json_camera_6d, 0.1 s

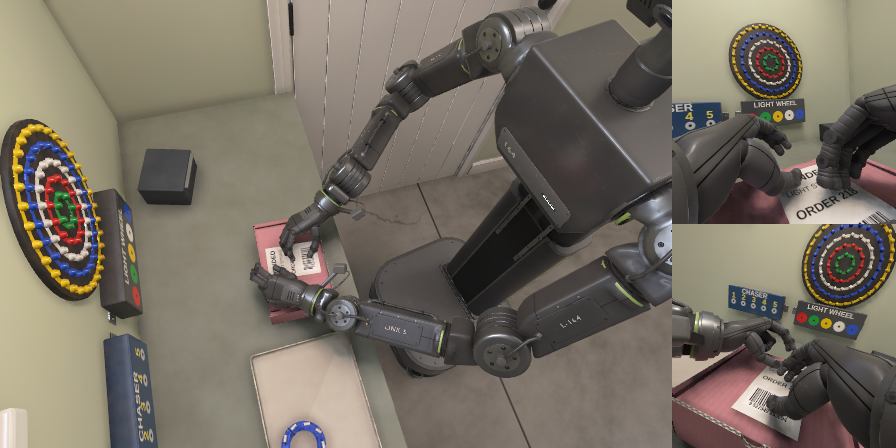R -77 67 974, -12 87 48, -92 7 -38, 27, tips 13 19 104, 18 60 105, 3 59 105, -10 60 102, -23 62 91. L -147 98 958, -51 -33 80, 82 9 56, 29, tips 16 -21 103, 20 -62 105, 5 -62 105, -8 -34 55, -18 -34 49. Base. Camera 1005, 5 -43 -90
{"right": {"position": [-0.077, 0.067, 0.974], "rotation": [0.362, 0.486, -0.795, -0.924, 0.073, -0.375], "gripper": 0.027, "thumb": [0.013, 0.019, 0.104], "index": [0.018, 0.060, 0.105], "middle": [0.003, 0.059, 0.105], "ring": [-0.010, 0.060, 0.102], "little": [-0.023, 0.062, 0.091]}, "left": {"position": [-0.147, 0.098, 0.958], "rotation": [0.257, -0.939, -0.230, 0.823, 0.088, 0.561], "gripper": 0.029, "thumb": [0.016, -0.021, 0.103], "index": [0.020, -0.062, 0.105], "middle": [0.005, -0.062, 0.105], "ring": [-0.008, -0.034, 0.055], "little": [-0.018, -0.034, 0.049]}, "base": [0.000, 0.000, 0.000]}

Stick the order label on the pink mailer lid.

{"right": {"position": [-0.078, 0.074, 0.988], "rotation": [0.361, 0.484, -0.797, -0.925, 0.074, -0.373], "gripper": 0.027, "thumb": [0.013, 0.020, 0.104], "index": [0.018, 0.059, 0.105], "middle": [0.003, 0.059, 0.105], "ring": [-0.010, 0.060, 0.102], "little": [-0.023, 0.062, 0.091]}, "left": {"position": [-0.148, 0.100, 0.963], "rotation": [0.256, -0.940, -0.225, 0.822, 0.089, 0.562], "gripper": 0.044, "thumb": [0.005, -0.006, 0.104], "index": [0.020, -0.062, 0.105], "middle": [0.005, -0.062, 0.105], "ring": [-0.008, -0.034, 0.055], "little": [-0.018, -0.034, 0.049]}, "base": [0.000, 0.000, 0.000]}
